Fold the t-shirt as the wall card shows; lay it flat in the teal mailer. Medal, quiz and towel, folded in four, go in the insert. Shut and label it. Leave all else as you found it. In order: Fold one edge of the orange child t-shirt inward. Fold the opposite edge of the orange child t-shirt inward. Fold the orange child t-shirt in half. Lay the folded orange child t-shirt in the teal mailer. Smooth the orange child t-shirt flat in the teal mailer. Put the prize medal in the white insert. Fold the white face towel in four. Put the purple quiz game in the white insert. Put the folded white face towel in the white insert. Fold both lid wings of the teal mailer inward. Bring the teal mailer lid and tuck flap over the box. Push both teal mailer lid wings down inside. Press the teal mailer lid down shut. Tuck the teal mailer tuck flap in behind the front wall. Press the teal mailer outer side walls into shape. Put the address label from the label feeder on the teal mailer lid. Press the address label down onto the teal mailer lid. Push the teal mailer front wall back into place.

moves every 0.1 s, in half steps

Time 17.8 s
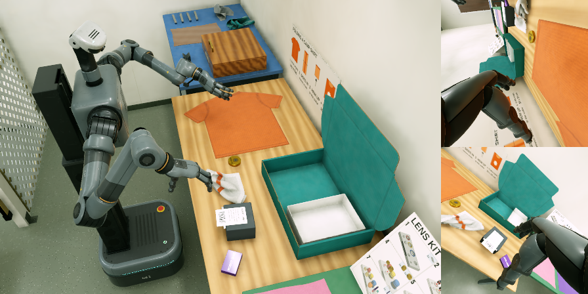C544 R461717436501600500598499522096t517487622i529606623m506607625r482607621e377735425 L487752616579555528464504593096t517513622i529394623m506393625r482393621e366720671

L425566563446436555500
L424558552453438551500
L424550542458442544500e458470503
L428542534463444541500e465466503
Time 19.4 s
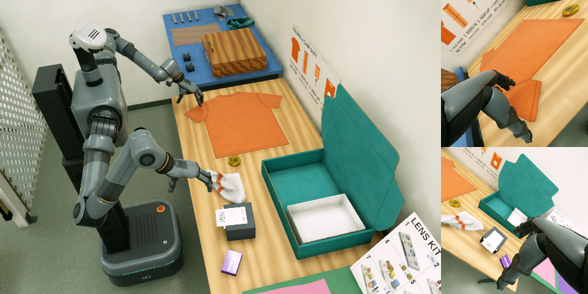C544 R461717435501600500598499522096t517487622i529606623m506607625r482607621e377734425 L443779632486599500401486501096t517513622i529394623m506393625r482393621e346704672

hold
R501502502
R506504505
R515510511503500500500
R523516518506498501500e517508503
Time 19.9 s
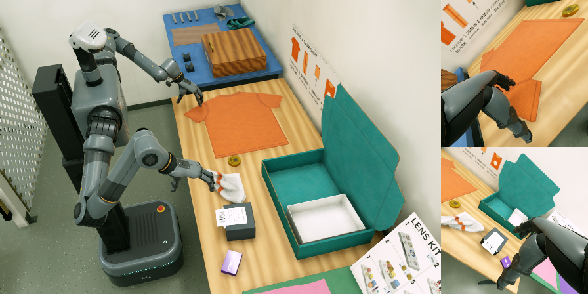C544 R463718437500600501597499522096t517487622i529606623m506607625r482607621e378734425 L443779632486599500401486501096t517513622i529394623m506393625r482393621e346704672

R531522527506498501500e523512505
R539526534506496501500e526512506
R544532542506496501500e529512506
R549536551506496501500e533514508
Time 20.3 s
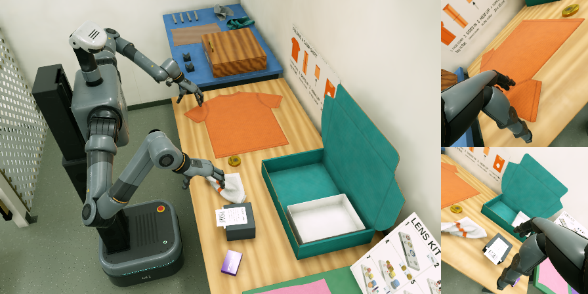C544 R472725446499600505597500525096t517487622i529606623m506607625r482607621e383737426 L443779632486599500401486501096t517513622i529394623m506393625r482393621e346704672

R551538562506494501500e537514511
R554542569507494500500e538516512
R554544579508494501500e544516513
R554546589506492501500e549516517
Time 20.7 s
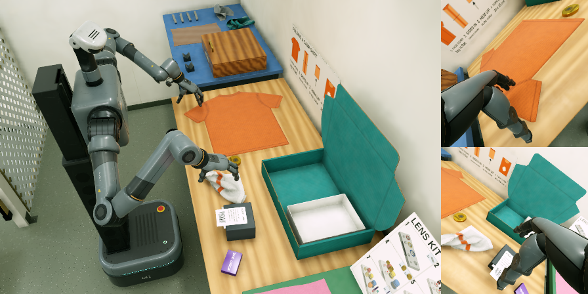C544 R484734462497599510595500530096t517487622i529606623m506607625r482607621e392740428 L443779632486599500401486501096t517513622i529394623m506393625r482393621e346704672

R551548599504490499500e550512519
R546548610504488499500e548512520
R539548614503486500500e551510523
R533548619502486499500e551508523
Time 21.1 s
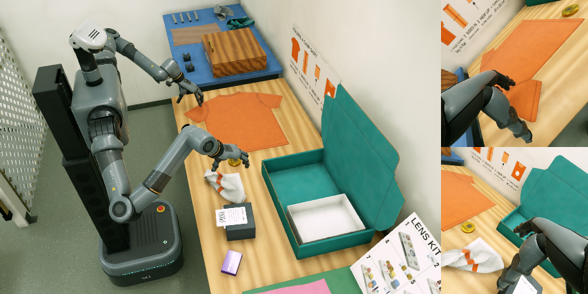C544 R493744486495599512592500539096t517487622i529606623m506607625r482607621e404742433 L443779632486599500401486501096t517513622i529394623m506393625r482393621e346704672

R525548622500486497500e549506524
R515548622500484497500e549504524
R506548619500484497500e546500524
R498546614499484496500e543498523
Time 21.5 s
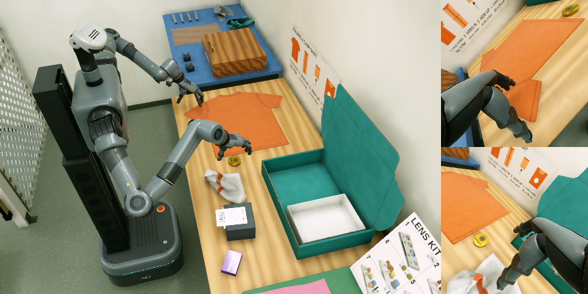C544 R496755512495599510587500549096t517487622i529606623m506607625r482607621e415742438 L443779632486599500401486501096t517513622i529394623m506393625r482393621e346704672

R490546610498482497500e542496524
R482546603498482497500e539494524
R478544594497484495500e535494522
R473544583497484495500e533492518
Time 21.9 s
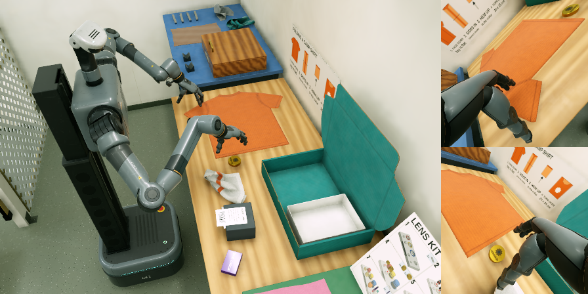C544 R492765534497600506580499560096t517487622i529606623m506607625r482607621e424741443 L443779633486599500401486501096t517513622i529394623m506393625r482393621e346704672

R470542572498484497500e529490516
R471538562498484497500e526488516
R471536552497486495500e523488515
R473532541496488498500e521490512
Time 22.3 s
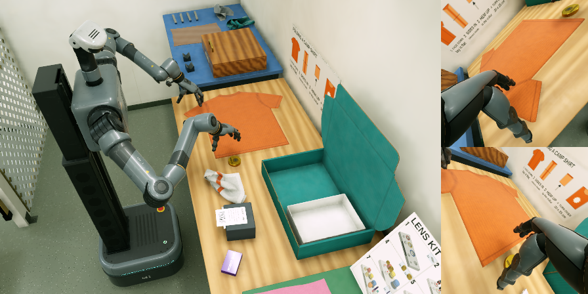C544 R486773547499600502572499569096t517487622i529606623m506607625r482607621e430738447 L443779632486599500401486501096t517513622i529394623m506393625r482393621e346704672

R474528533496490498500e517492510
R480524527499492498500e513492508
R484518519499492498500e509494506
R488512511e507494503
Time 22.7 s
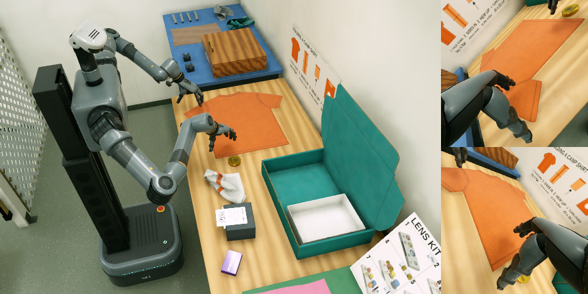C544 R482778552500600500568500573096t517487622i529606623m506607625r482607621e434737449 L443779632486599500401486501096t517513622i529394623m506393625r482393621e346704672

R493506507500498500500
hold
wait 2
R499502498t500501500i500499500m500499500r500499500 L498502501t500499500i500501500m500501500r500501500
R499504498t500502501i500498501m500497500r500497500 L498504501t500498501i500502501m500503500r500503500
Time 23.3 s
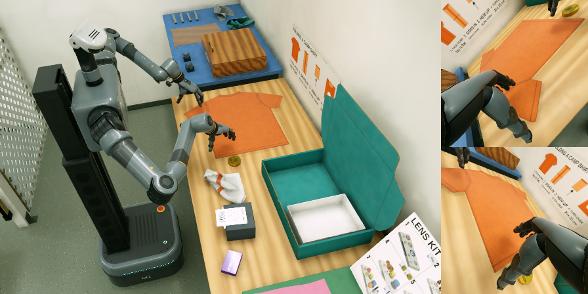C544 R482779553500600500568500574096t517488622i529605624m506607625r482607621e434737449 L442779633486599500401486501096t517512622i529395624m506393625r482393621e346704672

R500506500t500504501i500498501m500498500r500497500 L500506500500500497500t500496501i500502501m500502500r500503500
R500508500t500505501i499495501m500498500 L500508500t500495501i499505501m500502500r500502500
R500510500t500505501i500497501m500499500r500496500 L499510498500500497500t500495501i500503501r500504500
R500512500t500509502i500496501m500498500r501494500 L499510498499498496500t500491502i500504501m500502500r501506500
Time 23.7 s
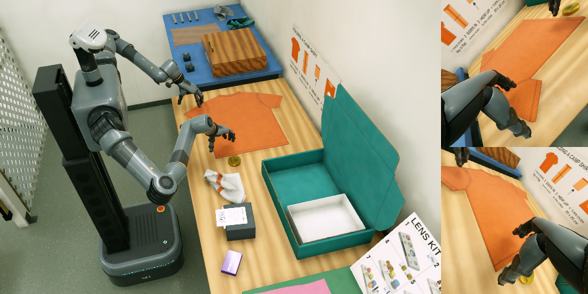C544 R482780553500600500568500574092t517493623i528599626m506604625r482603621e434737449 L443781633488599501401488501092t517507623i528401626m506396625r482397621e345706672

R500512500t500503500i500502499m500498500r500499500 L499512498499498496500t500497500i500498499m500502500r500502500
R499512498t500504500i500499499m500493500r500496500 L498512501499500496500t500496500i500501499m500507500r500505500
R499512498t500502499i500501498m500495500r500495500 L498512501t500498499i500499498m500505500r500505500
R500510500t500504500i500499498m500493500 L500510500500500497500t500496500i500501498m500507500
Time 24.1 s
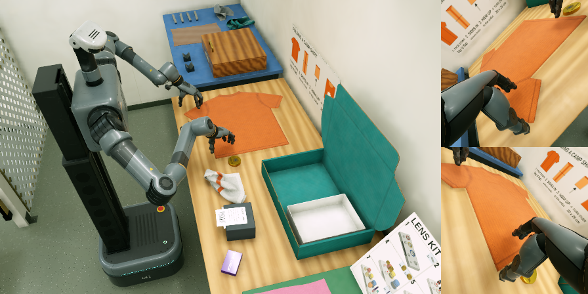C544 R482783553500600500568500574083t517498624i528595627m506599625r483598621e433738450 L442783633490600500400490501083t517502624i528405627m506401624r483403621e344708671

R500510500t500505500i500495498m500495500r500495500 L500510500501500494500t499495500i500505498m500505500r500505500
R500512500t500505500i499492499m500493500r500495500 L500512500t499495500i499508499m500507500r500505500
R500512500t500505500i500495500m500495500r500495500 L498512501500500497500t500495500i500505500m500505500r500505500
R500512500t500505500i499494500m500495500r500495500 L500510500499500496500t500496500i499506500m500505500r500505500
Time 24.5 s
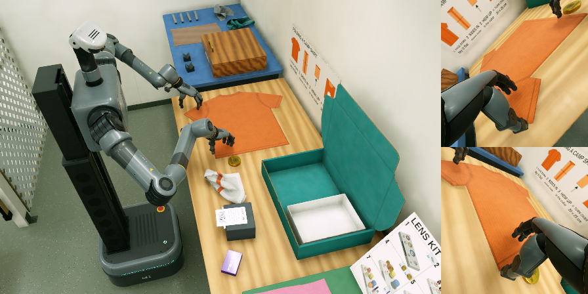C544 R482786553500600500568500574069t517505624i527589625m506591624r484591621e432739450 L442786633493600501400493501069t517495624i527411625m506409624r484410621e342711671

R500512500t499505500i499494500m500495500r500495500 L499512498499500496500t500496500i499506500m500505500r500505500
R497512500t499504500m500493500r500495500 L497512500499500496500t500496500m500505500r500505500
R497512500t500504500i500495500m500495500r500495500 L497512500t500496500i500505500m500505500r500505500
R500512500t500504500i500495500m500495500r500495500 L500510500500500497500t500496500i500505500m500507500r500505500
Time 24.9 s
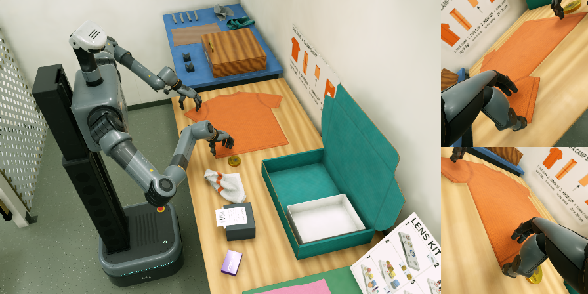C544 R481788553500600500568500574057t517510624i527582625m506584625r484584621e432741450 L442788633496600500400496501058t517491624i527418625m506415625r484416621e341714670

R500510500t500504500i500495500m500495500r500495500 L500510500501500494500t500496500i500505500m500505500r500505500
R500510500t500504500i500495500m500495500r500495500 L500512500t500494500i500505500m500505500r500505500
R500510500t500504500i500495500m500495500r500495500 L498510501500500497500t500496500i500505500m500505500r500505500
R500508500t500504500i500496500m500495500r500495500 L500508500500500497500t500496500i500504500m500505500r500505500
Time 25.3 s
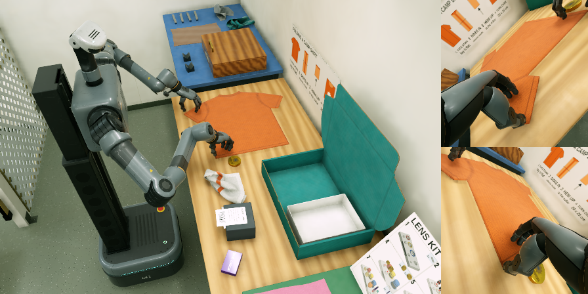C544 R481791553500600500568500574046t517515624i526576625m506578625r485578621e431742450 L442791633499600500400499501046t517485624i526424625m506422625r485422621e339717669

R500506500t500504500i500497500m500495500r500495500 L499506498t500496500i500503500m500505500r500504500
R500504500t500504500 L499504498499500498500t500496500r500503500
Ri500498500m500499500 L500502500t500498500i500501500m500501500
Rt501510498i500494499m500497499 Lt500491498i500505499m500503499
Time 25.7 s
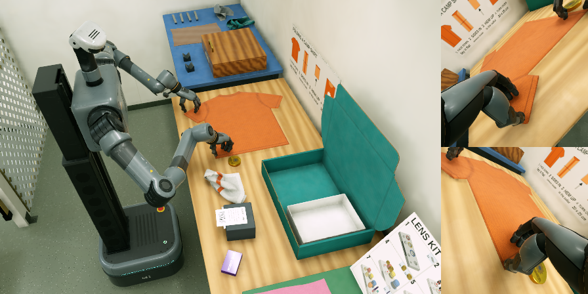C544 R481792553500600500568500574038t517519624i526573625m506573625r485573621e431742451 L442792633500600500400500501038t517481624i526427625m506427625r485427621e338718669

Rt500502500i500499500m500499500 Lt500498500i500501500m500501500
Rt500499500i500502500 Li500499500
Lm500499501
R500504500m500501500 L500502500m500499500
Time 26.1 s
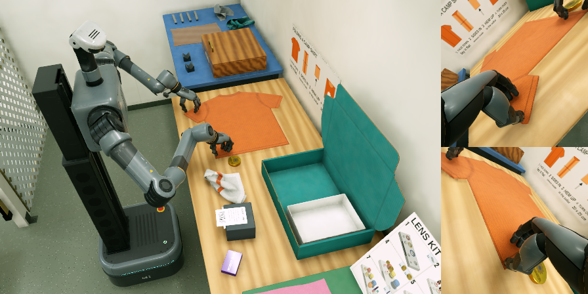C544 R481792553500600500568500574035t517521623i526572624m506572624r485573621e431742451 L442792633500600500400500501035t517479624i526428624m506427625r485427621e338718669

R500506500 L500506500
R500506500 L500506500
R500506500 L500506500
R499508498 L500506500
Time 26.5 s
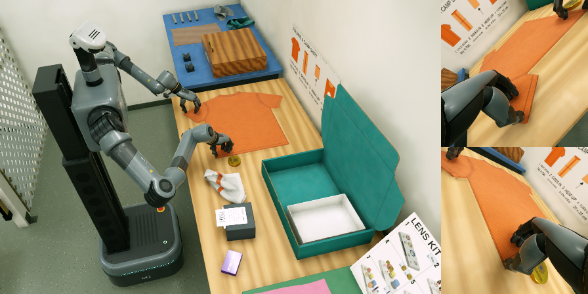C544 R482793553500600500568500574036t517520623i526573624m506573624r485573621e431743451 L442793633500600500400500501036t517479624i526427624m506427624r485427621e338719669

R499508498 L500506500
R500506500 L500506500
R500508500 L500506500
R500508500498498501500 L500506500
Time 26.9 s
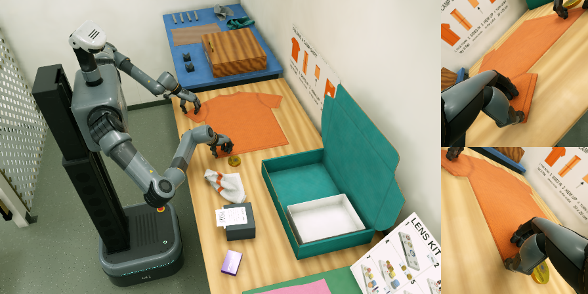C544 R482794553500600501568499574036t517520623i526572624m506573624r485573621e430743451 L442794633500600500400500501036t517479624i526427624m506427624r485427621e338720668

L500508500
R499508498498500501500i500501501m500500501 L502508499
L500508500
hold
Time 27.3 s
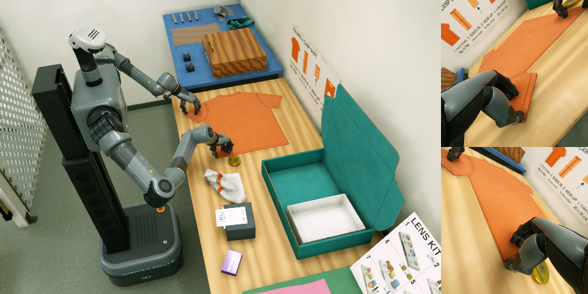C544 R481794553501600500567499574036t517520623i526572625m506573625r485573621e430743451 L442795632501600500400501501036t517479624i526428624m506427624r485427621e338721668

Li500499501
Lm500500501
Rm500501500
hold
Lt500501500i500498500
Ri500502500
hold
Ri500501500r500499500 Lt500499500i500499500r500501500
R500508500t500503500i500498500m500499500r500495500 Lt500497500i500501500m500501500r500505500
Rt500509499i500495500m500497500r501494500 L501506502t500493499i500504500m500502500r501506500
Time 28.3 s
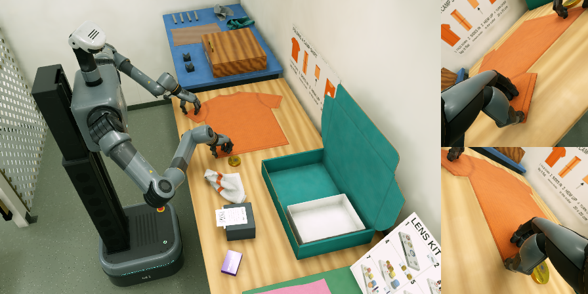C544 R481794553501600500567499574036t517521623i526573625m506573624r485572621e430743451 L442795632501600500400501501035t517479624i526428625m506428625r485428621e338722668

R501508502t501518496i499490498m500495499 L503506500t501486497i499507499m500504499
Rt502524493i499485496m500492498r500497500 Lt502480495i499511497m500506498r500503500
Rt502520493i499486496m500492498r500497500 L501508502t502482495i499511497m500507498r500503500
R500506500t501508498i499493499r500496500 L501506502t501491497r500503500
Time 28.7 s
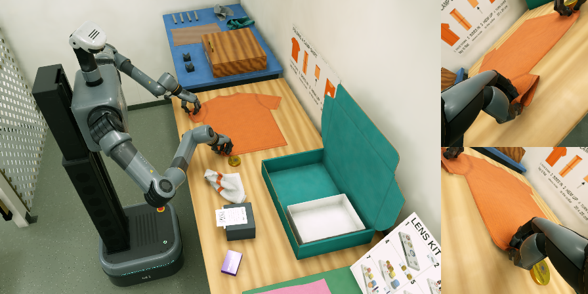C544 R482794553500600500567500574002t519544618i525559622m506565622r486566621e431743451 L443796632501600500400501501007t518460619i525438622m506434622r486434621e339722668

Rt500500501m500497500r500496500 Lt500496499m500504500r500504500
R501504502t500497502i500499501m500499501r500496500 L501504502t499501502i500502501m500502501
R501506502t499496502m500499501r500496500 L503506500r500503500
Rt499495502i500501501r500496500 Lt500502502m500501501r500503500
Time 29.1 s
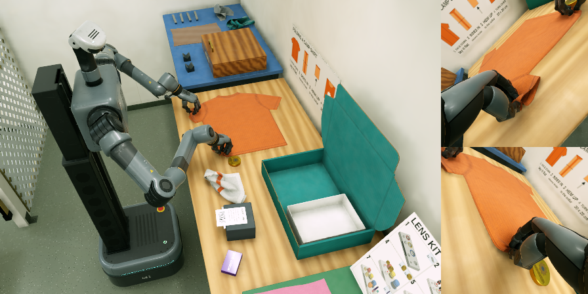C544 R482794553500600500567500574002t518542619i525558622m506562623r486562621e431743452 L443796632501600500400501501002t518458620i525441622m506438622r486438621e339723668

R501508502t499495502m500500501 L501508502m500501501r500504500
Rt499495502i500503501r500498500 L501508502t500503501i500499501r500504500
Rt500500501i500501501m500500501 L501508502t499503501
R503508500 L503508500t499504501m500500501r500502500
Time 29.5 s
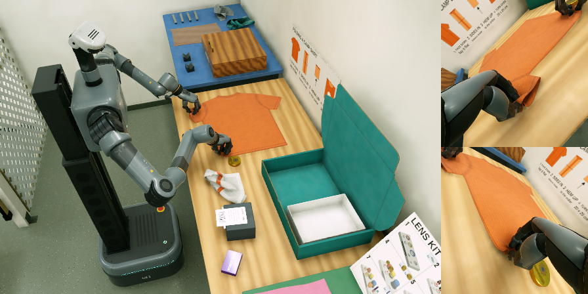C544 R482794554500600500567500574005t517538621i524557623m506561623r486558621e431743452 L444796632501600500400501501002t518460621i524443623m506440623r486442621e339723668

Rt501508498i500497500m500498500r500499500 Lt500499500i500500501m500501501
R503508500t501510497i500496499m500497500r500498500 L503506500
R503508500t501512495i500494498m500496499 Lt501491497i500503499m500502500r500501500
R503508500t501510496r500498500 L502508503t501490497i500504499m500503500
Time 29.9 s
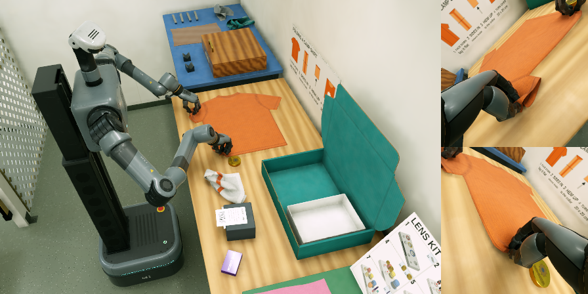C544 R482794554500600500567500574000t518541621i524555623m506559623r487556621e431743452 L444796632501600500400501501000t518460621i524445623m506442623r487444621e340723668

Rt502515494i499492497m500496499 L504508502t502486494i499507497m500504499r500501500
R503508500m500496499 Lt502485494r500501500
Rt503518492i499489496m500494499r500499500 L503506500t503481491i499511496m500504498r500502500
R503508500t503519491i499488495m500494498r500499500 L504506502t503480491
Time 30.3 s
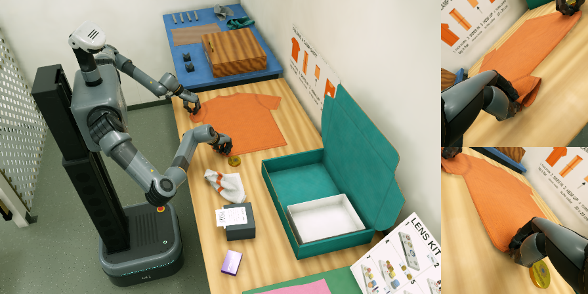C544 R483794554500600500567500574000t517544620i524554623m506557623r487555621e431744453 L445796632501600500400501501000t517458621i524445623m506445622r487445621e340724668

R503508500t503519491i499488495m500494498r500499500 Lt503479490i499513495m500504498
R503508500i499489496m500494498r500498500 Lt504478490
Rt503518492 L504506502i499513495m500505499r500501500
R503508500t503518491i499488495m500493497
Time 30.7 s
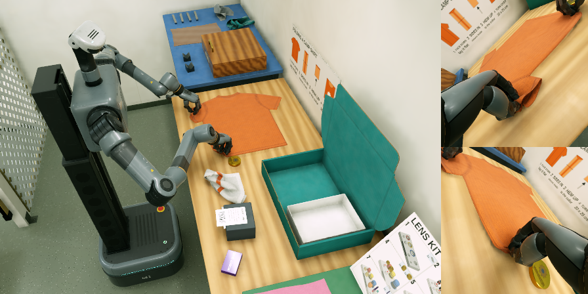C544 R483794554500600500567500574000t517546620i524553623m506556623r487553621e432744453 L445795632501600500400501501000t517458621i524445623m506445623r487447621e341724668

R503508500t504519491r500499500 L501508502t504478489i499514494m500506498r500501500
Ri499487494r500499500 Lt504477489i499515494r500501500
Rm500493497 Lr500501500
R503506500 L501506502
Lr500501500
Rm500492497r500499500 Lm500506498
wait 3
Rt504520490 Lt504477489
hold
Lm500507497
Lt504477489
hold
hold
Li499516493
hold
Lt504477489r500501500
hold
hold
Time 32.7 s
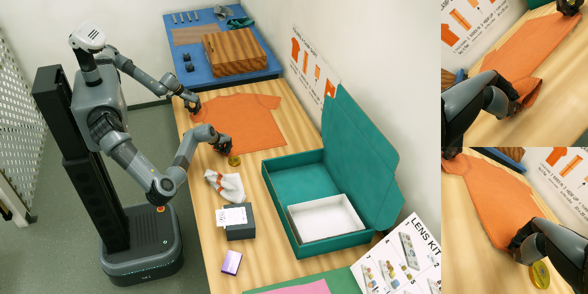C544 R483794555500600500567500574000t516546620i524553623m506556624r487551621e432744453 L446795632501600500400501501000t516457621i524444624m506445623r487449621e341724668

hold
hold
hold
hold
hold
hold
hold
hold
hold
hold
hold
hold
hold
hold
hold
hold
hold
hold
hold
hold
hold
hold
Lt504477489
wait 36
R502504499498502501500 L500502503
R502500499 L502494503501498504500
R504496499496506505500i499486494 L507482503502498506500
